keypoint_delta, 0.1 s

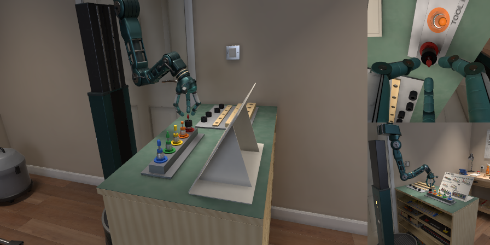R -3 341 1109, 0 100 0, -82 0 57, 38, tips 0 -25 151, 24 14 152, -25 15 152. Base. Camera 1332, -2 33 94, 100 7 0

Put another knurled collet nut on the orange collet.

R503484518517500498484500503t500491502i506503501m495504501 B500500500
